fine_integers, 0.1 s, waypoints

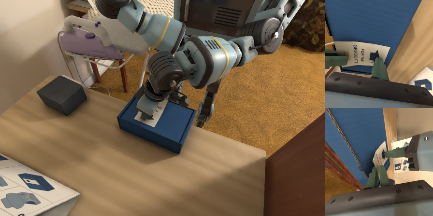R 434 -95 94, 79 -35 -50, 52 -6 85, 8. L 522 -107 88, 4 -27 -96, 99 -9 7, 0. Base. Camera 838 42 565, -60 -17 -78, -33 94 4
43432,-9458,9363,17078,13187,5946,844,52198,-10734,8805,21517,19417,-2207,0,0,0,0

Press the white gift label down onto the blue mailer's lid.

43433,-9461,9666,17138,13323,5955,1626,52258,-10750,8036,21489,19422,-2227,0,9,-25,0
